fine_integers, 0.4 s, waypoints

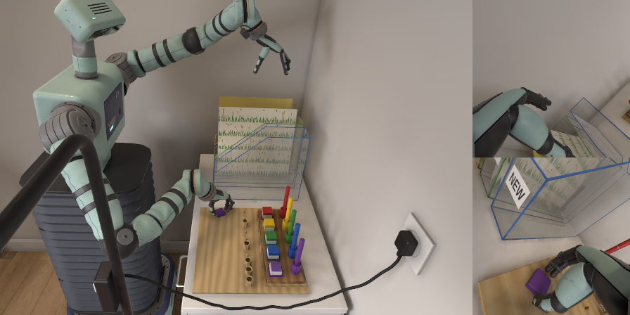R 451 -118 27, 4 2 -100, 89 45 4, 37, tips 12 15 104, 20 64 106, 6 64 105. L 601 36 489, 0 0 -100, -100 0 0, 81, tips 13 10 103, 18 -89 104, 3 -90 105. Camera 444 -965 799, 5 84 -54, 100 -3 5
45057,-11805,2728,16413,26540,593,3655,1247,1499,10437,1982,6401,10551,580,6428,10541,60112,3632,48939,-22210,22202,10,8060,1271,1031,10332,1783,-8905,10425,341,-8955,10524

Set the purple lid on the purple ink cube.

45013,-11725,2071,16417,26531,617,1405,1307,1899,10444,1986,5626,10558,579,5756,10541,60096,3609,48960,-22209,22201,14,8060,1270,1031,10332,1783,-8905,10425,341,-8955,10524
